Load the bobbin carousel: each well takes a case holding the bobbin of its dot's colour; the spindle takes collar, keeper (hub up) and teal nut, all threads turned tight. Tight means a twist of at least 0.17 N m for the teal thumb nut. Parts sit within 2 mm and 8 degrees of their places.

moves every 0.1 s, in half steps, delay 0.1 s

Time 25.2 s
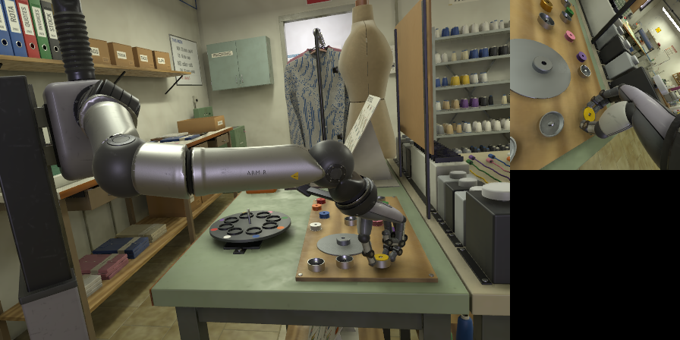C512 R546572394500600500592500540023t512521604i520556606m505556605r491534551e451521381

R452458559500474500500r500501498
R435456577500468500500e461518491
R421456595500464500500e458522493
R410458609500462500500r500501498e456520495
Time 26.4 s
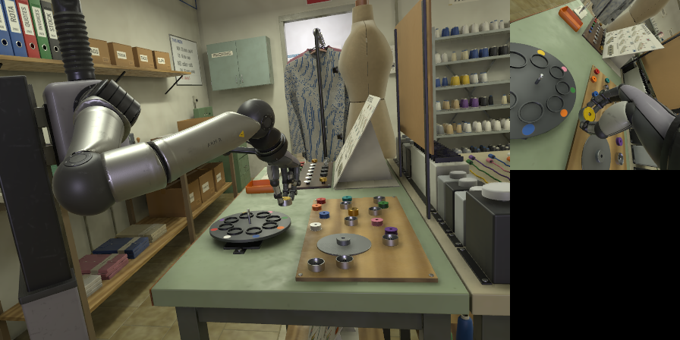C512 R508555440501600500551500586023t512521604i520556606m505556605r491536547e438525378

R406512614501454502500e538480504
R417524600501456502500e544478505
R436536578501458502500
R454542558501462502500
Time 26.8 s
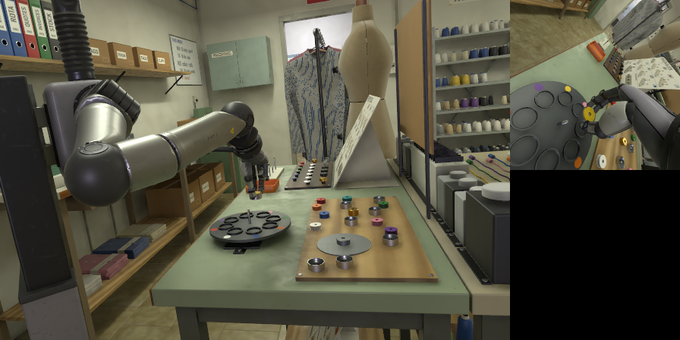C512 R492557460500600500524500597023t512521604i520556606m505556605r491536547e445521379

R472540534501466502500
R486532519500472500500
R494520509500480500500
hold
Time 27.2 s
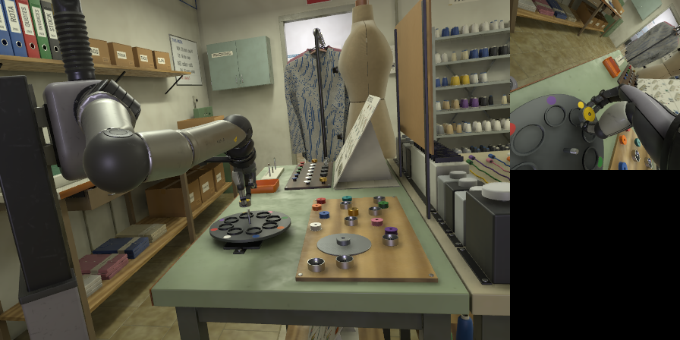C512 R487564466500600500506500600023t512521604i520556606m505556605r491536547e451518380

hold
R498500501
hold
hold
R500508504
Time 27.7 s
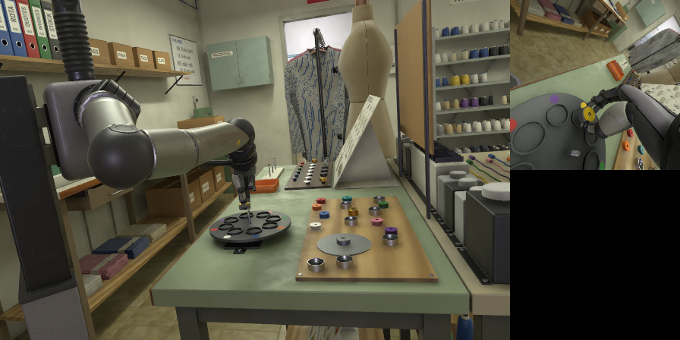C512 R487565466500600500502500600023t512521604i520556606m505556605r491536547e451518380

R502516506
R502520506
R500522504
R499518503
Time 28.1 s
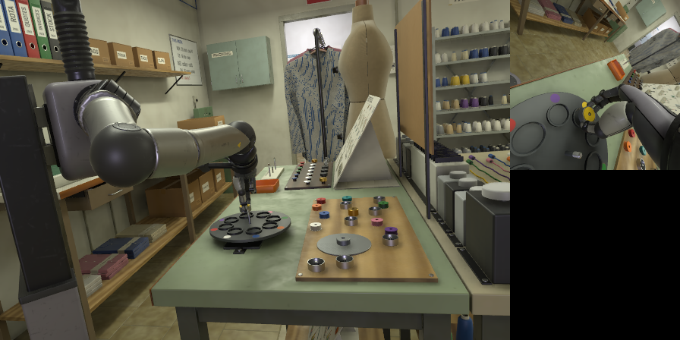C512 R487567467500600500502500600023t512521604i520556606m505556605r491536547e452517380

R499514503t502511498i498493498m500496499
R499508503t501504499i499498499m500499499
R499504503t500499500i500501500m500501500
Rt500498500i501502500m500502500
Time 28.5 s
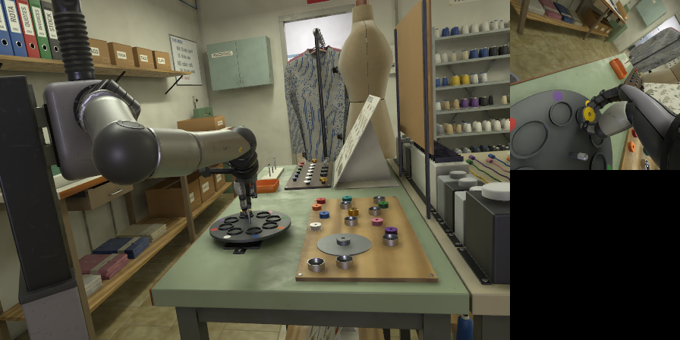C512 R488569467500600500502500600024t512520604i520556606m505557605r491536547e453516380

Rt500497500i500503500m500503500
Rt500496500i500504500m500504500
Rm500504500
Rt500499500i500504500r500499503
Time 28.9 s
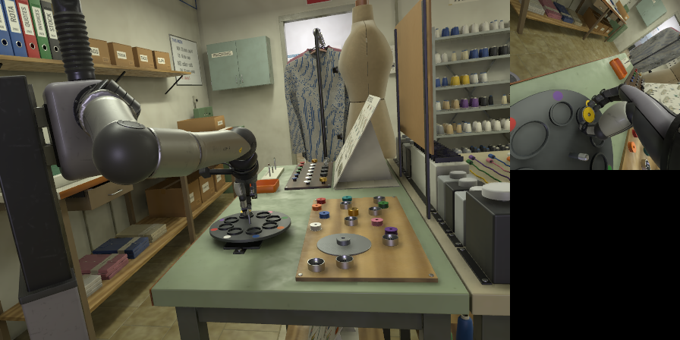C512 R487570467500600500503500600032t512516604i520560606m505560605r491536547e453516380

R498498501i500502500r500499504
R498490501r500499504
R502480503r500499505
R518472510500508500500r500499504
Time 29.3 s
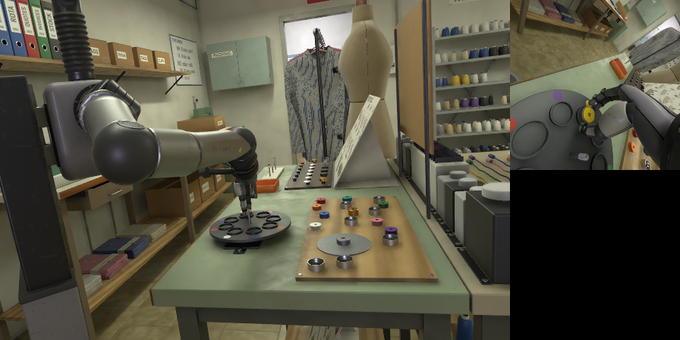C512 R487569467500600500502500600034t512516604i520563606m506562605r491535551e453516380

R539470520500516500500r500499503
R565474532500526500500r500500502
R587480544500530500500
R608486555500536500500
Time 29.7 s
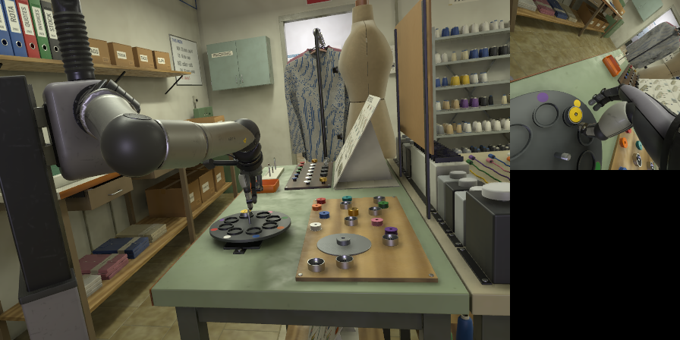C512 R494564470500600500512500599034t512516604i520563606m506562605r491534555e461509383

R621490561500538500500
R629496562499542498500
R631500564501542497500
R622506562501542497500
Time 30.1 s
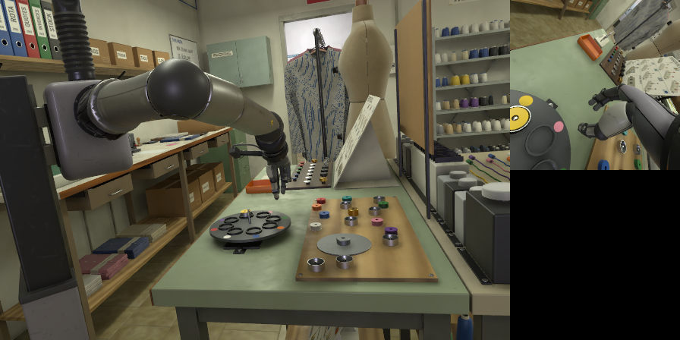C512 R512563478499600499530501595034t512516604i520563606m506562605r491534555e475494394

R608510559501540497500
R588514549502540499500
R570518539502536499500
R549516526502532499500e522490557
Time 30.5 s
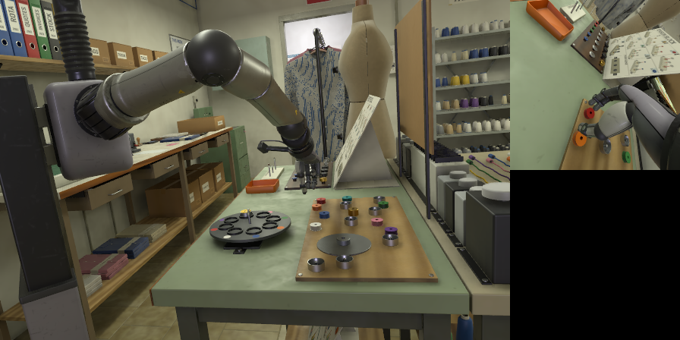C512 R530565487499600499551501586034t512516604i520563606m506562605r491534555e486484412

R531514516501528497500
R517508508501520497500
hold
hold
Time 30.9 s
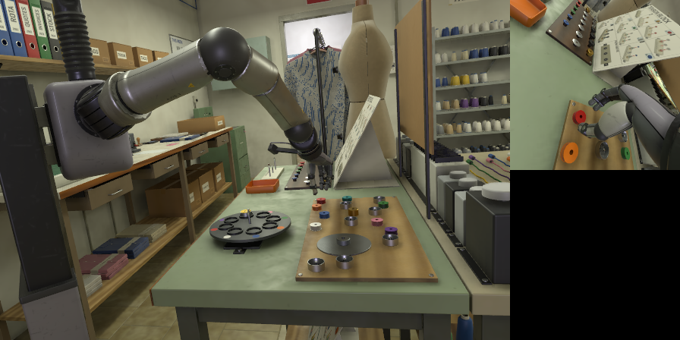C512 R537567490500600500565500576034t512516604i520563606m506562605r491534555e489482420

hold
hold
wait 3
R496498500
hold
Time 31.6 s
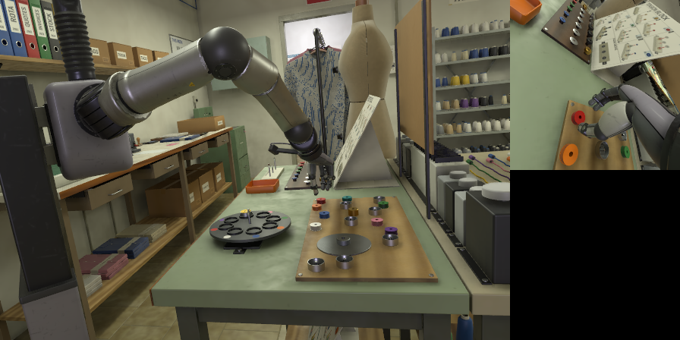C512 R538567490500600500566500575034t512516604i520563606m506562605r491534555e489482420

hold
R497498499
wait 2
R498510501
R498520501
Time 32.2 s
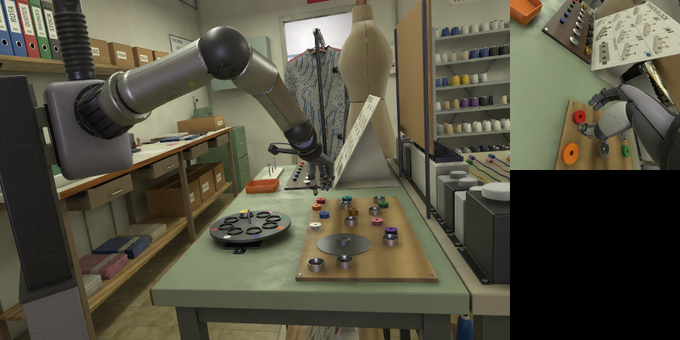C512 R538568490500600500566500575034t512516604i520563606m506562605r491534555e489482420

R497526502
R497526502
R498522501
R498518501
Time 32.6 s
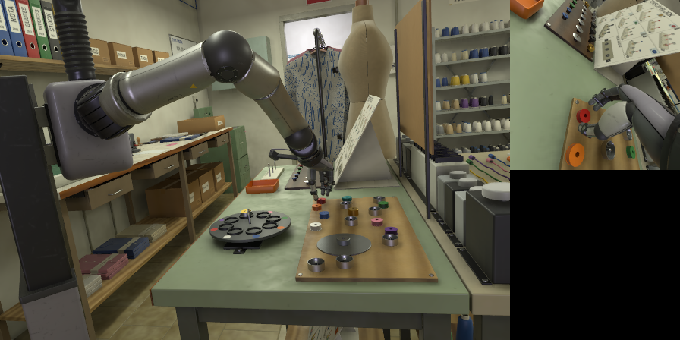C512 R537572490500600500566500575034t512516604i520563606m506562605r491534555e490483422

R498510501
hold
hold
Rt500504500i500495500m500496500
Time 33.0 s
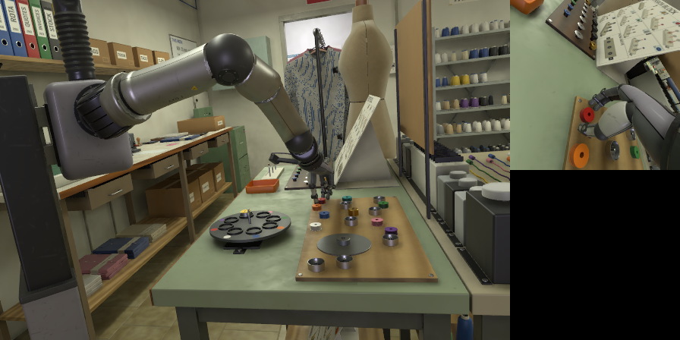C512 R537574490500600500566500575034t512516604i520563606m506562605r491534555e490485422

Rt500511500i500488500m500489500
Rt501504500i499497500m500498500
Rt500501500i500496499m500498500
Rt500501500i500496499m500499500
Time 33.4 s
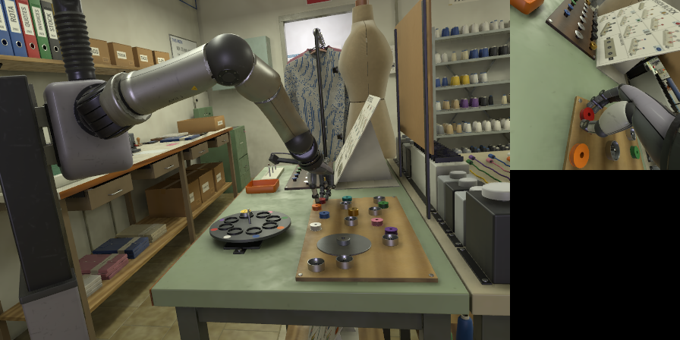C512 R537574490500600500566500575023t513521605i520556606m506557605r491534555e490485422

Rt501506499i500494499m500496499r500500499
Rt501511497i499493498m500494498r500500497
Rt501509498i499495499m500497499
Rm500497499
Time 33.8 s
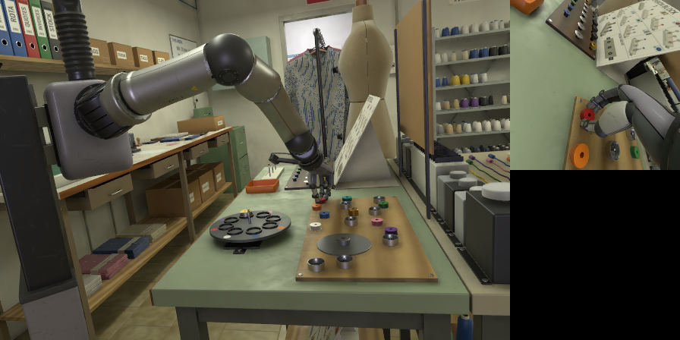C512 R537574490500600500566500575018t513523604i520553605m506554605r491534554e490485422

R498490501r500500498
R499478498i499495499m499496499r500500498
R509466487500508500500r500500498
R521460473500516500500t501508498r500500498
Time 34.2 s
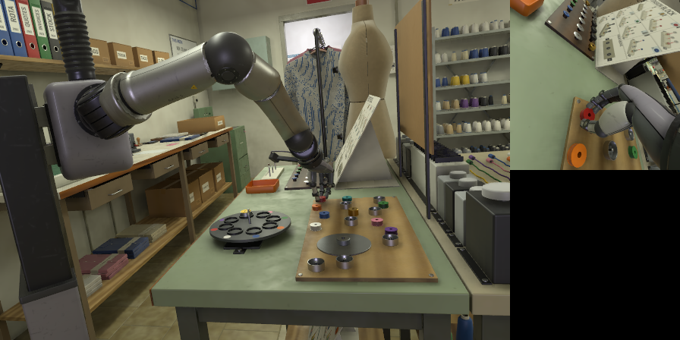C512 R538571490500600500567500574019t513523604i520553606m505554605r491534551e490483421

R538462452500526500500t501509498r500501498
R550468437500530500500i499495498r500501498
R553480434500534500500r500501498
R547490440498534501500r500501498e493506478
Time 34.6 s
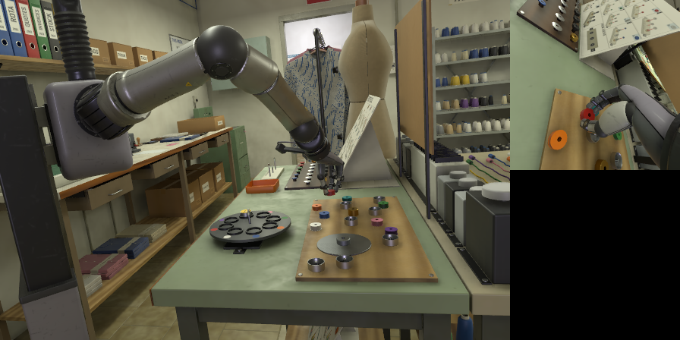C512 R545566480500600501578500563018t513523604i520553605m505554605r491535548e487482417

R536498456497532499500t500510498
R522502472499528498500i499494499r500501499
R512502485499520498500
Rt501510497m501496498
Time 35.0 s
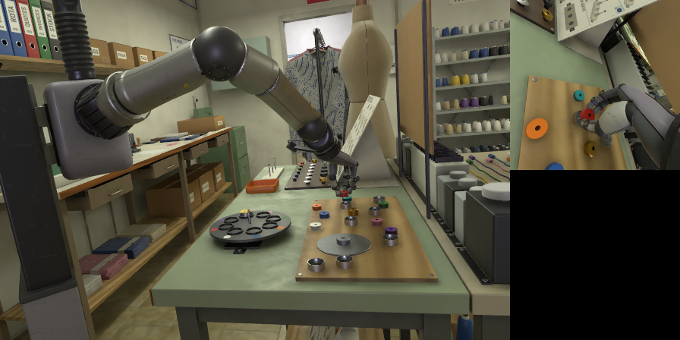C512 R550566474500600500587500549018t512523605i520553606m505554605r491536547e487483415

Ri499494498
hold
Rt501511497
hold
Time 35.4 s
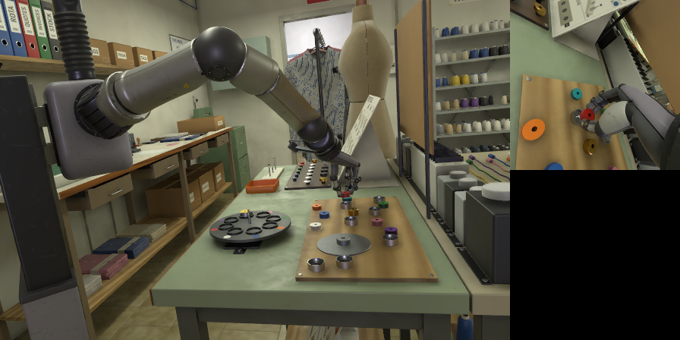C512 R550566474500600500588500548018t512523604i520553605m506554605r491536547e487483415

R498504504t502513497i499493498m499495499
R496512505t502514496m499494498
R497518507
R498522504i498492498
R498520501
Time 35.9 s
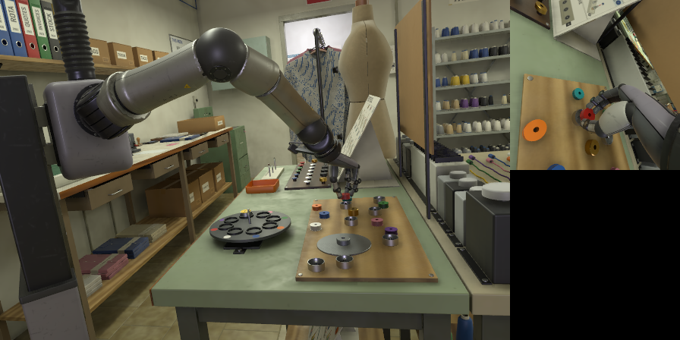C512 R550568475500600500588500548018t512523604i520553605m505554605r491536547e488484417

R498516501
R498512501t501507499i500496499m500497499
Rt499500500i501500500m501500500
Rt500499500i500502500m500502500
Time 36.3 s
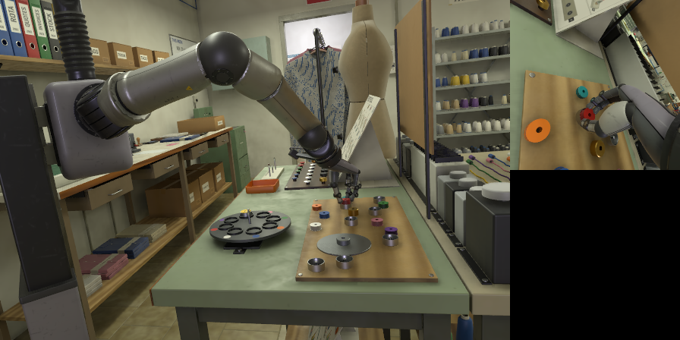C512 R550571475500600500588500548018t512523604i520553606m505554605r491536547e489485418

Rt500498500i500503500m500503500
Rt500497500i500504500m500504500
Rt500495500i500507500m500506501r500499502
Rt500497500m500506501r500498505
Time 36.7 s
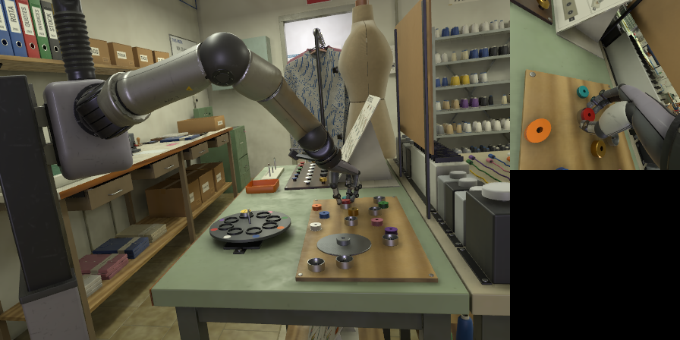C512 R550571475500600500588500548023t512520604i520556606m505557605r491536547e489485418

Rm500503500r500498506
Rr500499505
Rr500500504
R497500499t501497500i500502499m500503500
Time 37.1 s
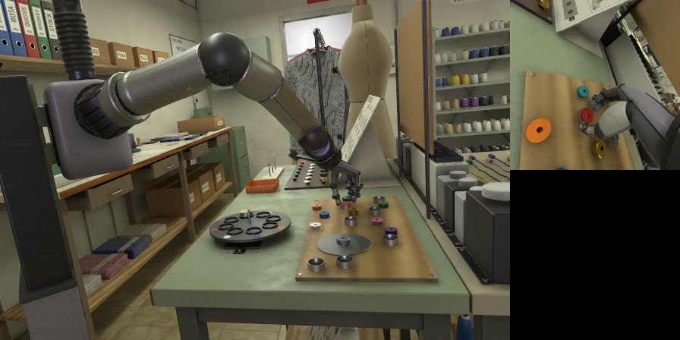C512 R550572475500600500588500548032t512517604i520562606m505562605r491534553e489485418

R499504498
R499508498m500502500
R499510498t500499500
Rt500506500i500492500m500491500
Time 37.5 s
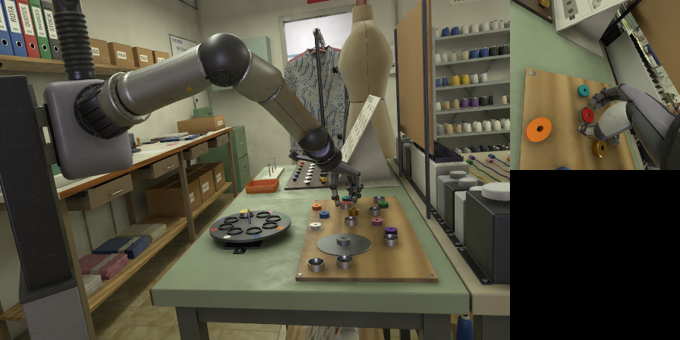C512 R550573474500600500588500548037t513515604i520564605m505564605r491534555e489485418

Rt500505500i499490500m500490500
R498500501t500505500i499496500m500495500
Rt500504500i500496500m500496500
Rt500505499i500499500m500498499
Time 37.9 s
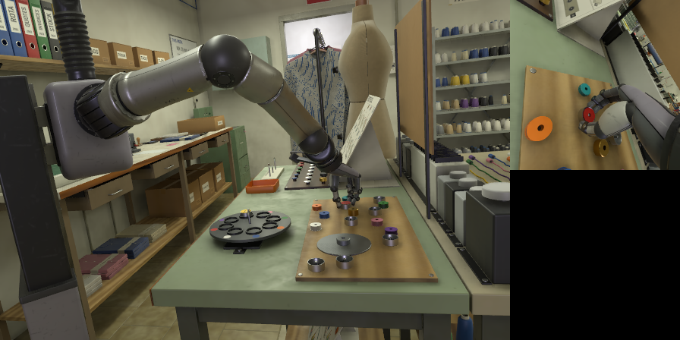C512 R550573474500600500588500548025t513518605i520557605m505556605r491534555e489486418

Rt500510498i500496499m500496498r500500498
Rt501514496i499494498m500494497
Rr500500498
R498492501t501514497i499493499m500493498r500500498
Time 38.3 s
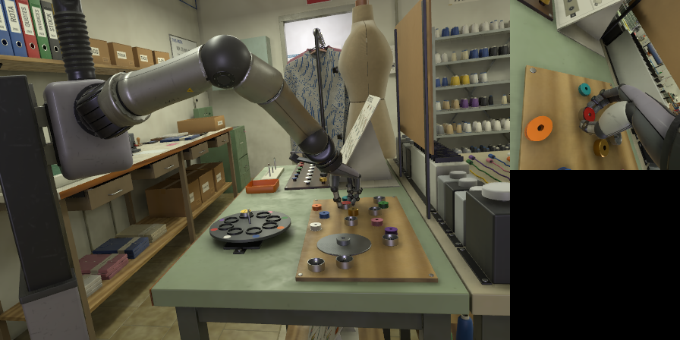C512 R550574474500600500588500548023t513521604i520556605m505556605r491534553e489486418

R497482502r500500498
R487470499500492500500i499493498r500500498
R471460492500482500500r500500498
R448454481500468500500
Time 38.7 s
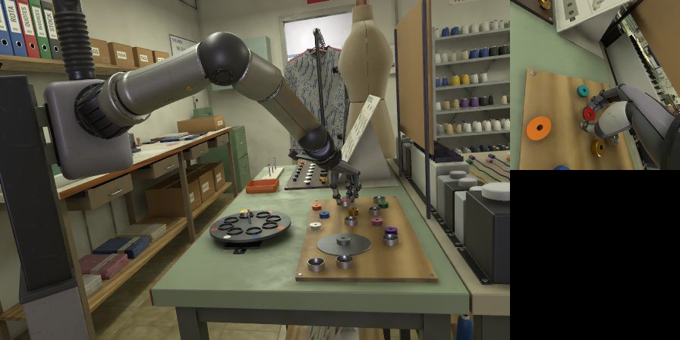C512 R549570474500600500586500551023t513521605i520556605m505556605r491534551e488484416

R424450473500458500500t501514496r500501498e451494411
R404450468501452502500e436514391
R391454467501450502500e424546380
R387460467501448502500r500501498e412596376
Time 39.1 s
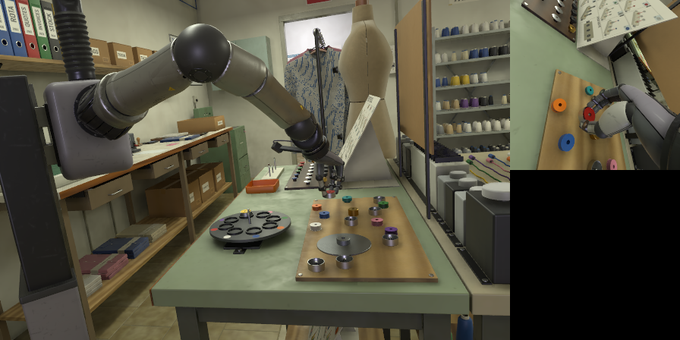C512 R538563469500600500574500568022t513521604i520556605m505556605r491535549e481483405

R392468476501452502500e411662393
R403476485501454502500e415688426
R415480485501458502500e427658459
R417482477500460500500
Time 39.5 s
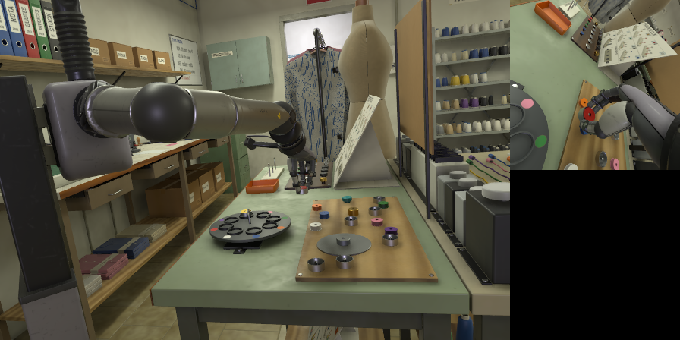C512 R520557465500600501551499586022t513521604i520556605m505556605r491536547e464511385

R399482464498452501500
R378484454497442499500
R363492447497436499500e396582485
R358502448498434501500e394568489
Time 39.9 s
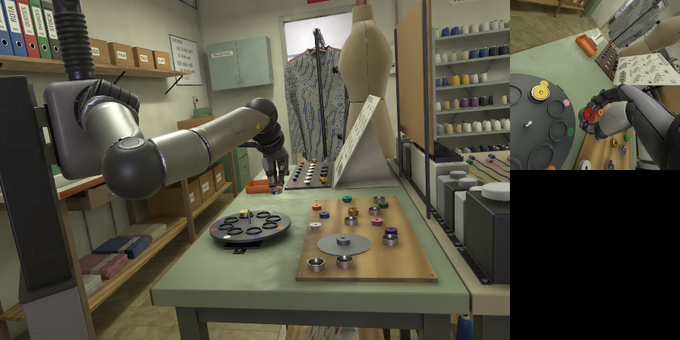C512 R501555459501600501523499597022t513521604i520556605m505556605r491536547e449526382

R369516453498434501500e403550493
R386528461498434501500e419530495
R410538470498438501500e441516497
R434542478498444501500
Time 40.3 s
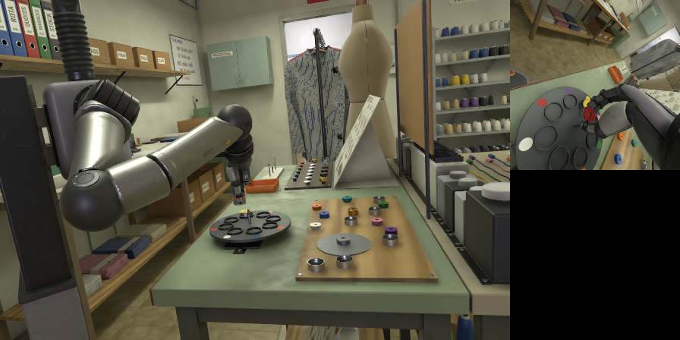C512 R482559452501600501486499599022t513521604i520556605m505556605r491536547e435533382

R455538486499450503500
R474528493499458503500
R486516497498472501500
hold
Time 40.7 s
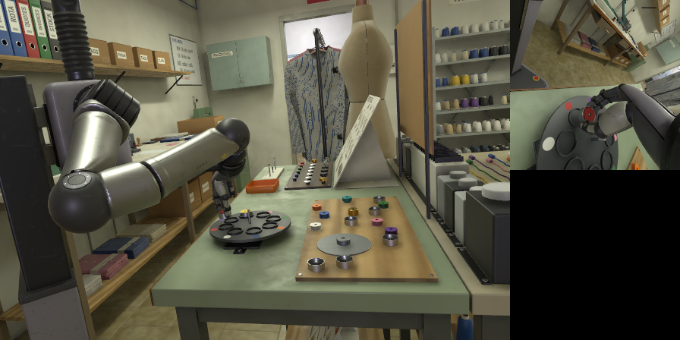C512 R476564450500600501464499593022t513521604i520556605m505556605r491536547e433533381

hold
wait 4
R501500502
R502500503
hold
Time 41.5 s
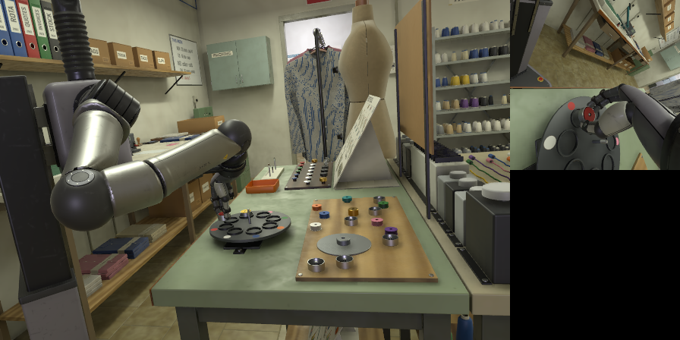C512 R476564450500600500460500592022t513521604i520556605m505556605r491536547e435532381

hold
hold
R499506503
R500516504
R500522504e498506504
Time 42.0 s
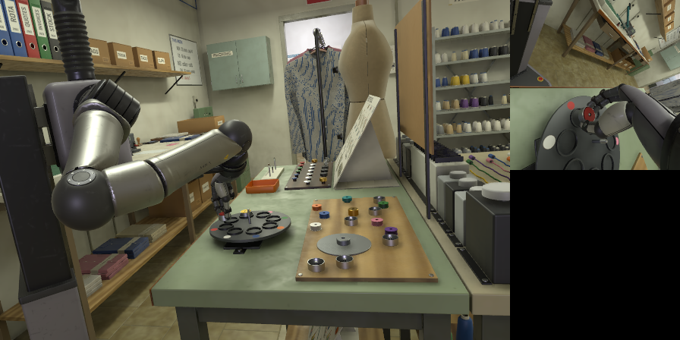C512 R476565450500600500460500592022t513521604i520556605m505556605r491536547e435532381

R499522503
R499518503
R499516503t501510498i499495499m500495498
Rt500504500i500498500m500498500
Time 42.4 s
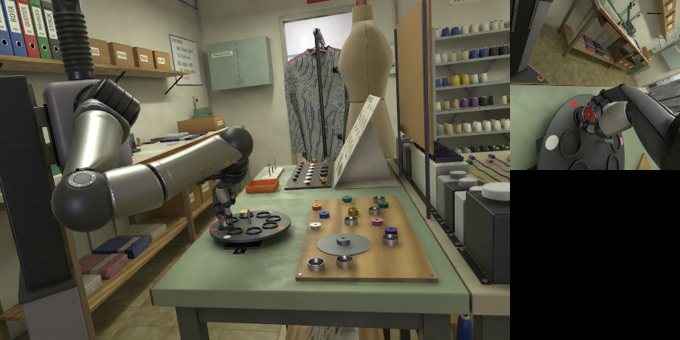C512 R476568451500600500460500592022t513521604i520556605m505556605r491536547e434533381

R499504503t500499500i500501500m500501500
Rt500498500i500502500m500503500
Rt500497500i500503500m500504500
Rt500497500i500504500m500504500
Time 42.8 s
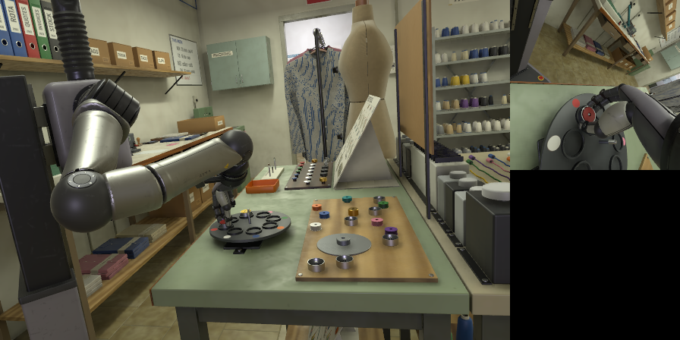C512 R476569451500600500460500592026t513519605i520557605m505557605r491536547e434533381

hold
Rm500503500r500499503
Ri500501500
Rr500499503
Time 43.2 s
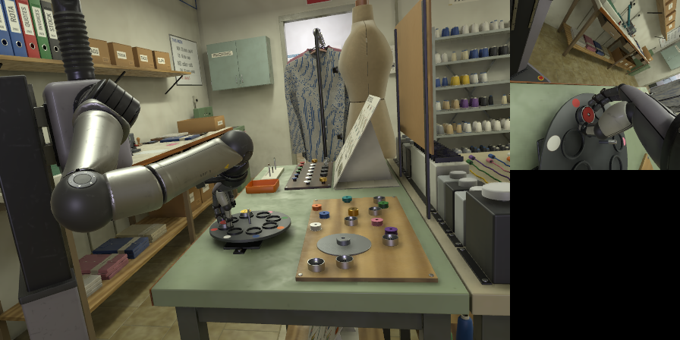C512 R476570451500600500460500592032t513516605i520561605m505561605r491536548e434533381

hold
R499488503
R501476502
R515462505500510500500r500500501
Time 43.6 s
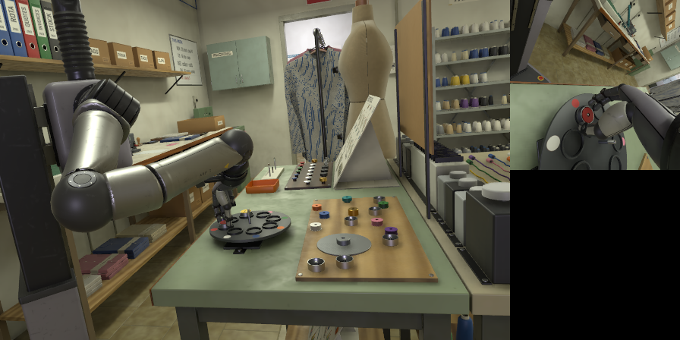C512 R476569451500600500460500592033t513516605i520562605m505562605r491535551e434533381

R536452508500522500500r500499503e523498502
R569454516500534500500i499501500r500499504e546492506
R598460521500542500500e569480508
R629474528500548500500e587464511
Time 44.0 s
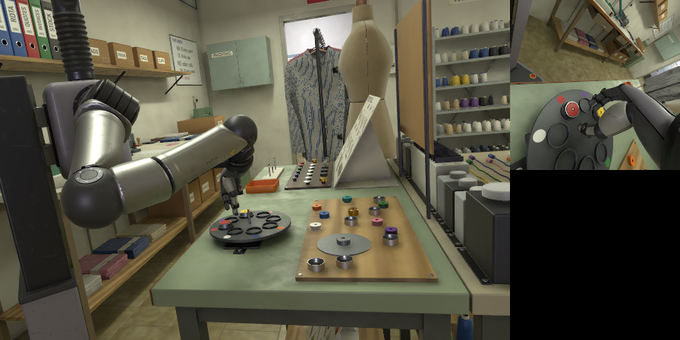C512 R485561452500600500475500597034t513516605i520562605m505563605r491534554e441531382

R647486530500552500500r500500501e598444513
R656500534500556500500e603412513
R658510533500558500500e609368519
R649520529499558498500e605344531
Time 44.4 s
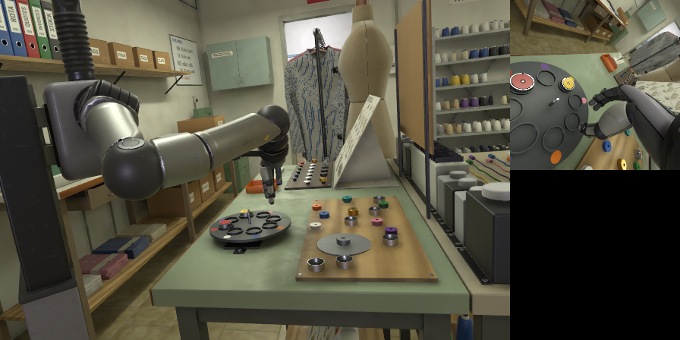C512 R510560457499600500505500600034t513516605i520562605m505563605r491534555e458517383

R635526526499558498500
R612530519500556496500
R588530515500554496500
R559528510501546497500
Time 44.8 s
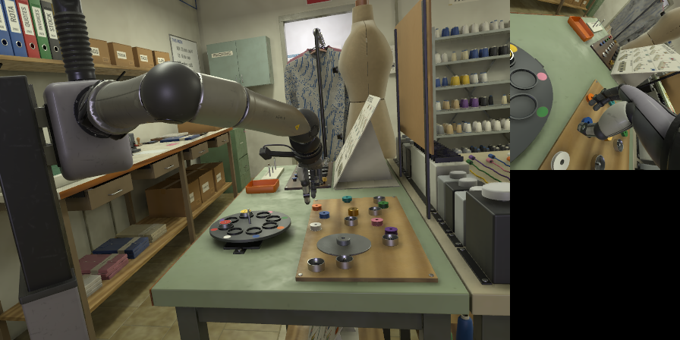C512 R530564461499600500536501593034t513516605i520563605m505563605r491534555e473494392

R538522507501538497500
R519514504501526497500
hold
hold
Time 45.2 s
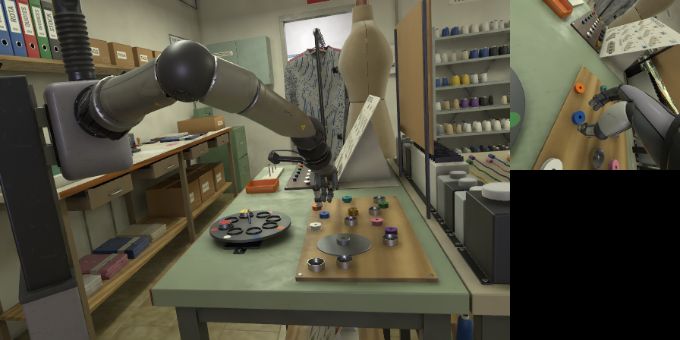C512 R535567461500600500551500586034t513516605i520563605m505563605r491534555e476490396

hold
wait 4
R496500500
hold
hold
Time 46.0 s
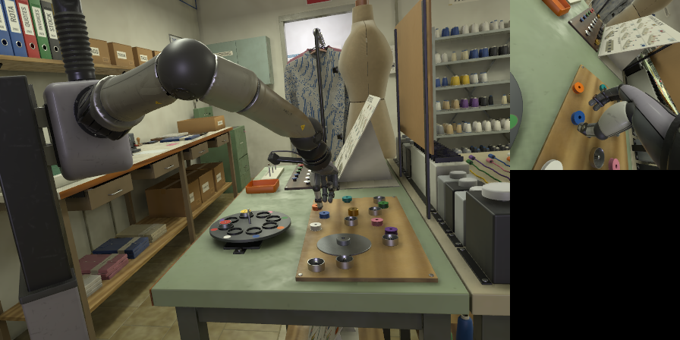C512 R535568461500600500552500585034t513516605i520563605m505563605r491534555e476489396

hold
R498508501
R498518501
R498526501
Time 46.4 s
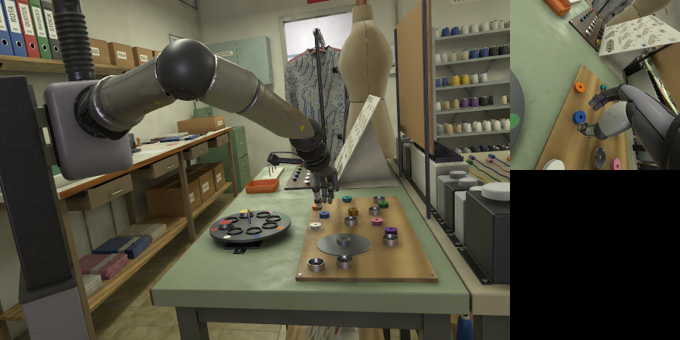C512 R534569461500600500552499585034t513516605i520563605m505563605r491534555e476489396

R498528501
R498524501
R498518501t500505500i500496500m500496500
Rt500512500i500489500m500489500
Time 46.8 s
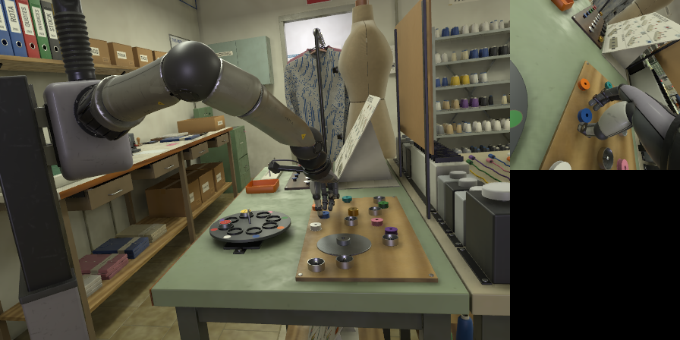C512 R534573461500600500552500585034t513516605i520562605m505562605r491534555e477490397

Rt500505499i500498499m500498499
Rt500502500i500498500m500498500
R498500501t500502500i500498500m500498500
Rt500507499i500495500m500495500r500500499
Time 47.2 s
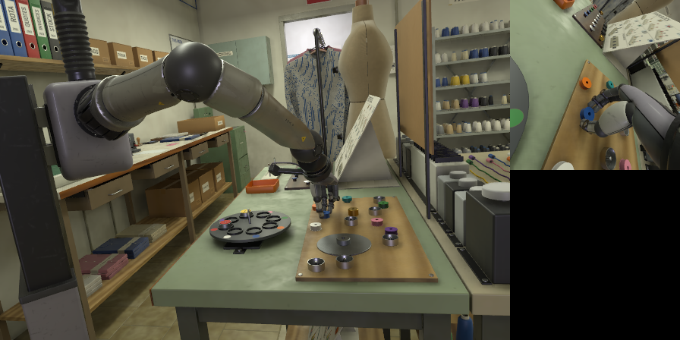C512 R534574461500600500552500585023t513522605i520557605m505557605r491534555e478490398

Rt501511497i500493498m500494498r500500497
Rt501512497
R498496501t501512497i499493499m499494498
R498486501i499494499r500500498
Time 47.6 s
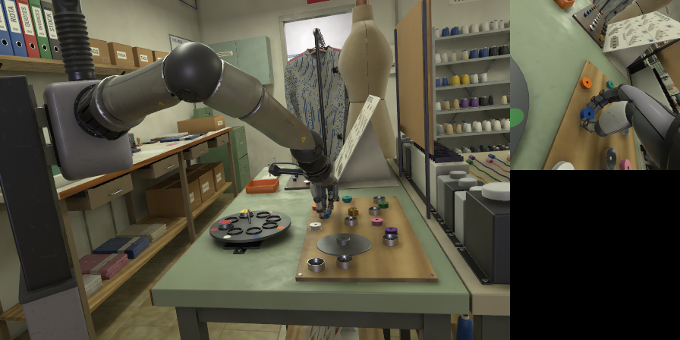C512 R534574461500600500552500585018t513524604i520555605m506555605r491534553e478490398

R498476497500502500500r500500498
R497468476498506501500i499494498m500494498r500500498
R498464452498512501500e459510455
R495468437500514500500r500501498e452508450
